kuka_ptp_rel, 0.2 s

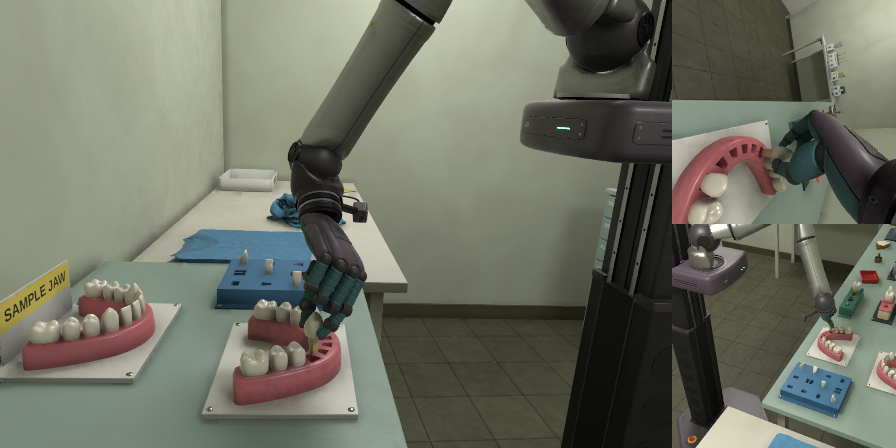R joints -32 76 -30 88 -83 -70 -14, 511 217 86, 37 29 -88, -62 79 0, 9, tips 15 29 124, 16 62 126, 6 45 63, -10 43 56, -22 41 51. Torso joints 916. Base. Camera 529 755 352, -7 -97 -24, -100 6 4

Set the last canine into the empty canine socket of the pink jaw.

PTP_REL {A1 1.06, A2 1.08, A3 0.75, A4 -0.73, A5 0.82, A6 -0.62, A7 -0.80}
GRIP(0.0)
